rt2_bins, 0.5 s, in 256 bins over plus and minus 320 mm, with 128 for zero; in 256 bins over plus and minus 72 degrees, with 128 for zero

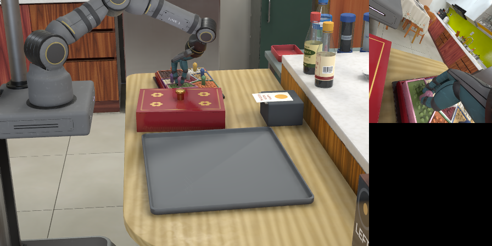R 463 229 67, -3 -3 -100, -66 75 0, 6, tips 13 29 104, 20 47 106, 5 48 105. Base. Camera 338 -1766 745, 6 92 -39, 100 -8 -1

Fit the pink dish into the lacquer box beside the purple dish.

0 128 128 124 128 128 128 255 128 128 128 128 128 128 128 128 128 128 128 128
